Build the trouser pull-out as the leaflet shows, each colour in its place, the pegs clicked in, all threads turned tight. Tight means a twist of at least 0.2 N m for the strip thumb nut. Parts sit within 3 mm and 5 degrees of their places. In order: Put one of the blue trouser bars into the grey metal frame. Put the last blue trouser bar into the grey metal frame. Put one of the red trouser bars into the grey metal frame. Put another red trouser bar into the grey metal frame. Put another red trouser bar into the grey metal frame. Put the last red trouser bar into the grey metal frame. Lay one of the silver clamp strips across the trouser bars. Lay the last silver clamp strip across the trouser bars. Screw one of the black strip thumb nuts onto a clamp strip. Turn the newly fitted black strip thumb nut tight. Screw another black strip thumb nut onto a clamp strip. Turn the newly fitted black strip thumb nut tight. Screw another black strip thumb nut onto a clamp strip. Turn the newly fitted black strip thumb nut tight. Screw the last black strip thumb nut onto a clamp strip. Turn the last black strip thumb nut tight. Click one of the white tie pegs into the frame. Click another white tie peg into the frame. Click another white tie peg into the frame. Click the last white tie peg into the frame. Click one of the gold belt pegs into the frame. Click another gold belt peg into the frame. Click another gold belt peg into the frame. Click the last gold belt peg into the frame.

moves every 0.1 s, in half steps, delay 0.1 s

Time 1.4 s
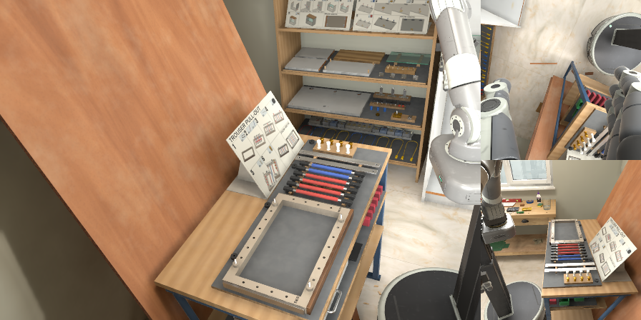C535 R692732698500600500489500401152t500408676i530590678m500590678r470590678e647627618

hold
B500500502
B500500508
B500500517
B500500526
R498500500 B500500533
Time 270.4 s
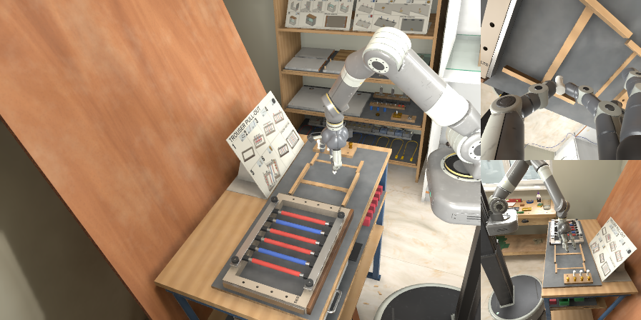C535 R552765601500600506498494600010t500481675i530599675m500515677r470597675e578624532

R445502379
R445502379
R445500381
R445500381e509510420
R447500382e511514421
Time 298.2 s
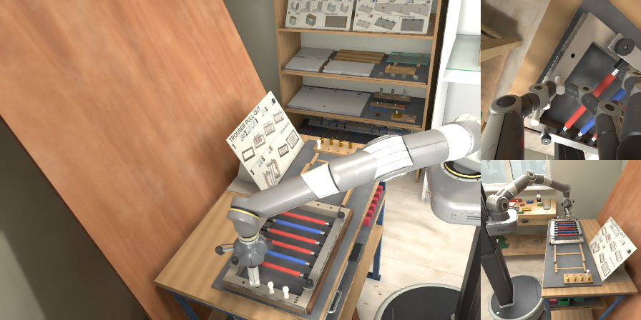C535 R472774485500600506499494600010t500481675i530594676m500515677r470597676e564670479

R500518500
R500522498
R500524498
R502522498
hold
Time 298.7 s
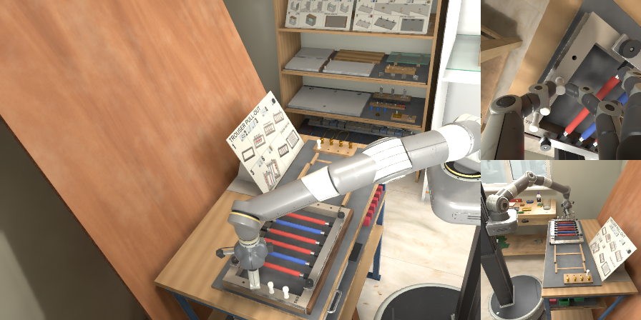C535 R472778485499600506499494600010t500481675i530594676m500515677r470597676e564672479

hold
R502510500
R502504500
R502500500
R500494502
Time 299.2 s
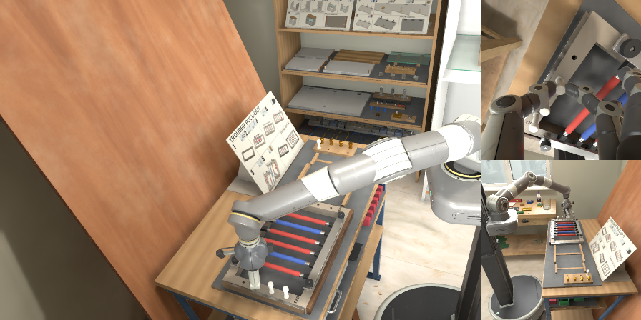C535 R472777485500600506499494600010t500481675i530594676m500515677r470597676e564672479

hold
Rm500464480r500499500
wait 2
R500498500t500513495m500481492
Rt500499500m500499500
Rt500498500m500501500
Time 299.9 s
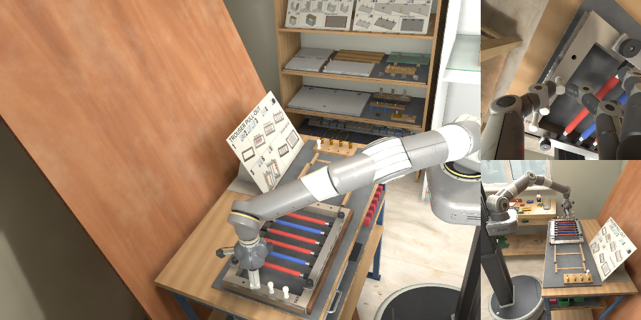C535 R472777486500600506499494600012t500480675i530594676m500516678r470596676e564671479

R500500500t500497500m500502500
Rt500497499m500503499
Rt500495500i500509496m500506500r500509496
Ri500519490m500507500r500518490
R502496500t500497501i500520489m500505501r500521486
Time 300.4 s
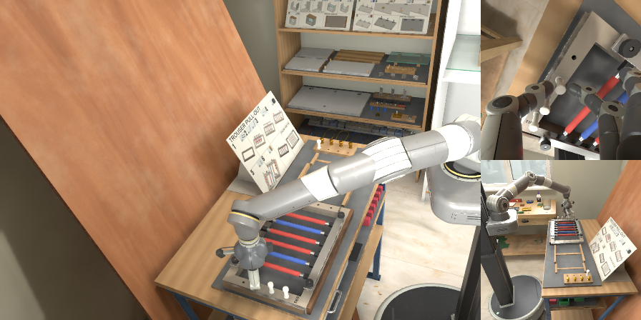C535 R472777486500600505499495600022t500476675i530599674m500521678r470601674e564671479

R502476500i500517488r500517487
R502452502i500512490r500512491
R506434515i500509493r500508494
R513432532500498500500i500506495e518452504
R525450563r500501499e519448510
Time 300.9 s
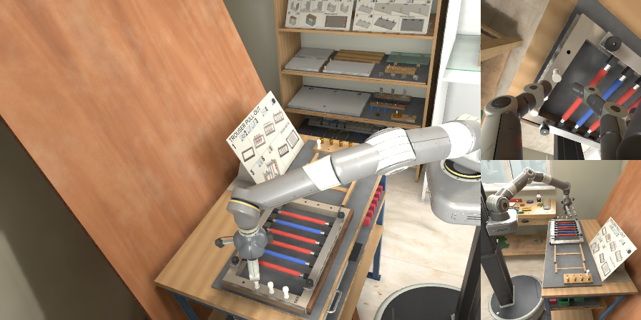C535 R473766488499600505498495600028t500474676i530623658m500524678r470624658e566665480

R536472590500498498500i500501499e516446520
R544488609500496498500r500502498e511448527
R548496616
R549500618500496500500
R547500620
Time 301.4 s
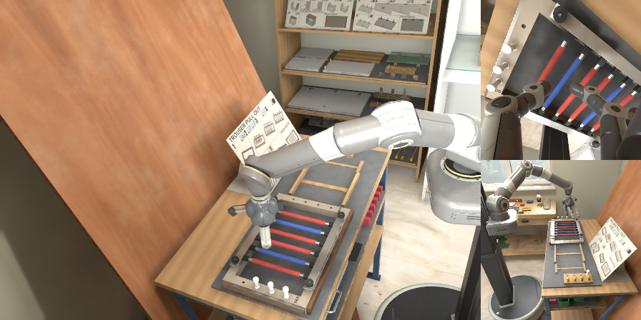C535 R484760515499600505495495600028t500474676i530624657m500524678r470623659e570650486

R547500618502496498500
R548500616502496498500
R550500616
R549500618500498498500e494480552
R547498618500496498500e494484554
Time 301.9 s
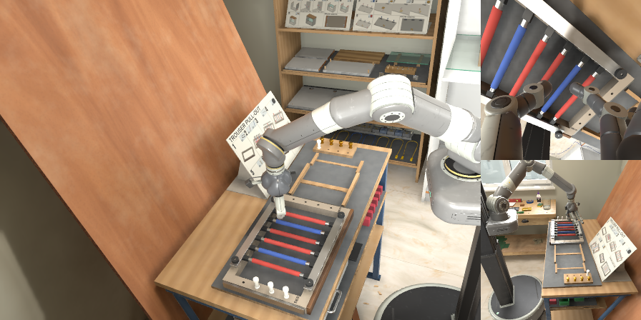C535 R497760548499600505492495600028t500474676i530624657m500524678r470623659e570640500

R546498616500496500500e494484558
R549500618502496500500
R549500618502496500500
R547500618
R547500618500498498500
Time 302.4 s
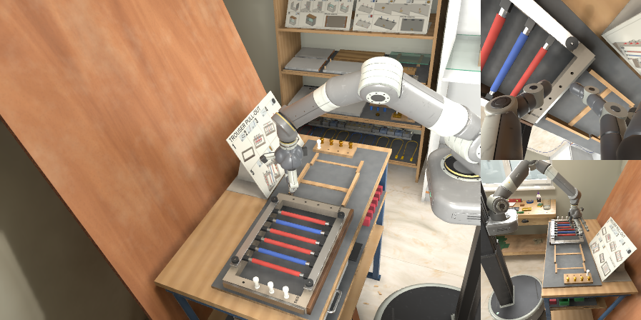C535 R510760581499600505488495599028t500474676i530624657m500524678r470623659e568635517

R549500618500496498500
R549500618500496500500
R547498618
R547498618502496500500e498512570
R549500618502496500500e500516572
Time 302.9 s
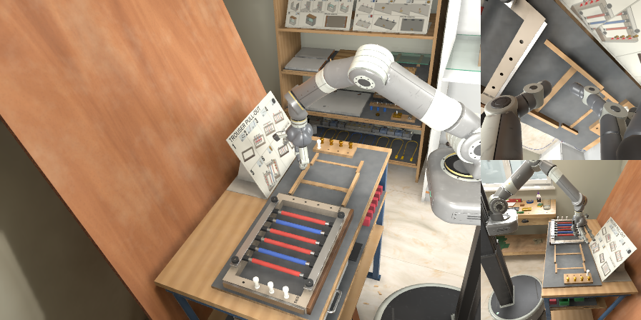C535 R525760617499600505484495599028t500474676i530624657m500524678r470623659e567637542

R547500618e504518577
R549498618500496500500e507520579
R549500618
R548500616502496500500
R548500616
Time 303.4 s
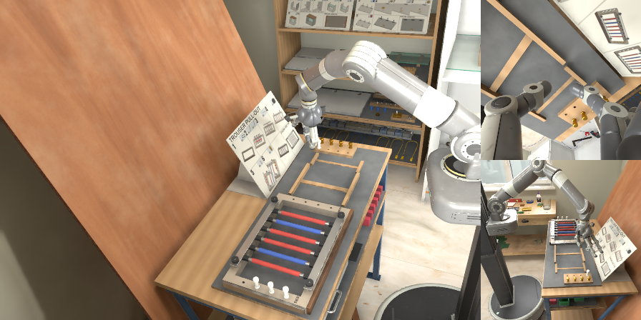C535 R537760646500600504481496598028t500474676i530624657m500524678r470623659e569642561

R546500612502498502500
R541506603502498502500
R534524580502498500500
R522540553502498500500
R509546525
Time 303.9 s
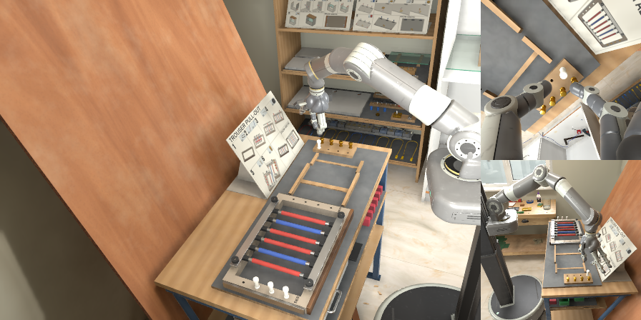C535 R548764673500600505478495597028t500474676i530624657m500524678r470623659e574652582

R503542508
R502524502
hold
hold
hold
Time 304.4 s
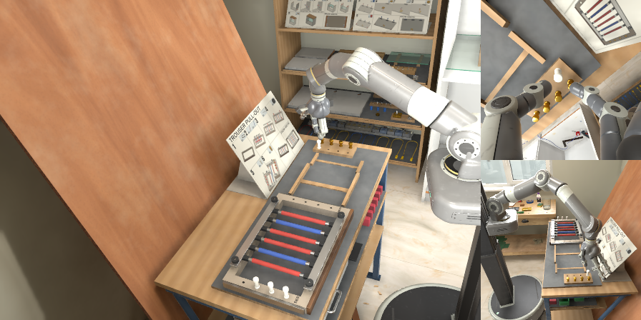C535 R549771676499600505478495597028t500474676i530624657m500524678r470623659e574658587

hold
R498514498
R500526498
R500532500
R500530500e491522505
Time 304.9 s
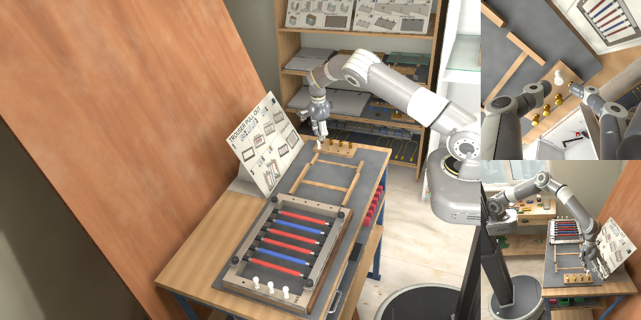C535 R549776675499600505478495597028t500474676i530624657m500524678r470623659e573660588

R500528500
R500524500t500504500m500495500r500502498
R500516500t500505500m500494500
R500508500m500494500
Rt500505500m500494500
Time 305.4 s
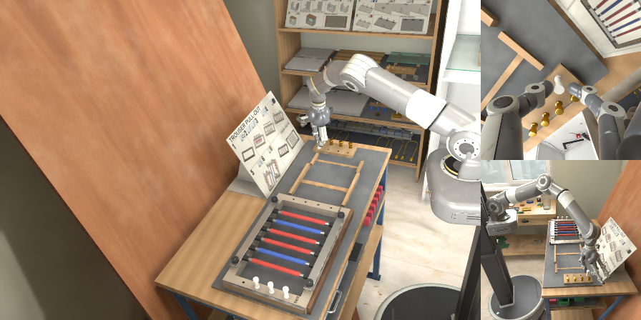C535 R549781676499600505478495597019t500477676i530624657m500519678r470622659e572664588

Rt500505500m500494500
Rm500494499
Rt500508497i500497502m500486494r500501499
Rt500517492i500493506m500472485r500498502
Rt500524488i500492506m500463479r500494505
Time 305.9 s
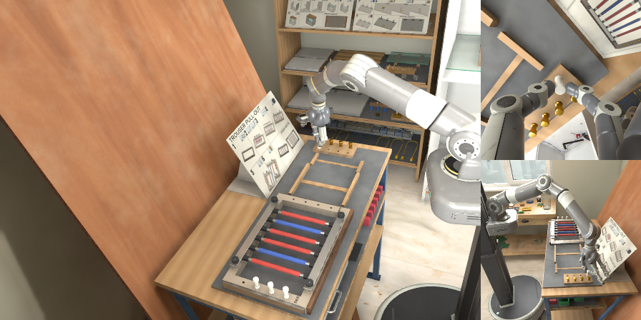C535 R549781675499600506478494597012t500480676i530622658m500516678r470621660e572664588

R500496498t500524488i500492506m500464479r500492506
R500474498t500525488i500492506m500462479r500492506
R498448496i500492505r500494504
R490434481i500492505r500498501
R480434460i500492505
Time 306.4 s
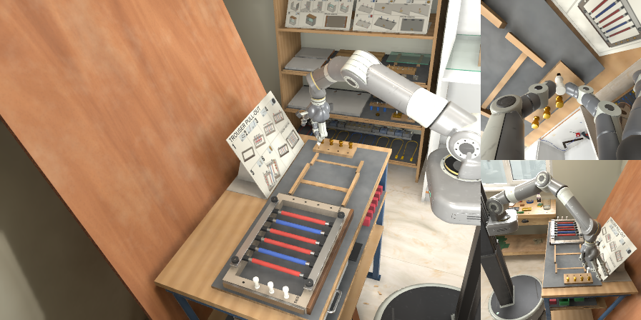C535 R549774675499600506478494597011t500481675i530610668m500515678r470607671e573660587

R466454428i500492505r500502498
R453480400i500492504
R444494385i500492504
R441498381i500493504e473472415
R443500381e475478415
